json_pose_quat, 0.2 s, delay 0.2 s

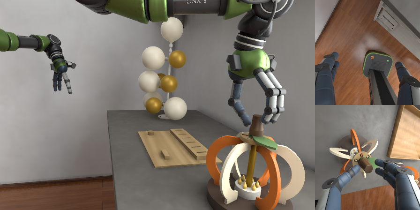R 479 -642 1000, -6 -36 -93, -16 -92 36, 34, tips 0 -26 146, 12 25 147, -12 25 146. L 345 281 946, 11 -1 -99, 14 -99 2, 126, tips 0 75 145, 12 -74 147, -12 -74 147. Camera 44 -842 1098, 62 76 -19, 78 -63 5
{"right": {"position": [0.479, -0.642, 1.000], "rotation": [0.184, 0.979, -0.087, -0.016], "gripper": 0.034, "thumb": [0.000, -0.026, 0.146], "index": [0.012, 0.025, 0.147], "middle": [-0.012, 0.025, 0.146]}, "left": {"position": [0.345, 0.281, 0.946], "rotation": [0.008, 0.996, 0.071, 0.052], "gripper": 0.126, "thumb": [0.000, 0.075, 0.145], "index": [0.012, -0.074, 0.147], "middle": [-0.012, -0.074, 0.147]}}

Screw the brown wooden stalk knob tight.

{"right": {"position": [0.478, -0.643, 0.999], "rotation": [0.168, 0.897, 0.403, 0.074], "index": [0.012, 0.025, 0.146]}, "left": {"position": [0.346, 0.281, 0.946], "rotation": [0.008, 0.996, 0.070, 0.052]}}
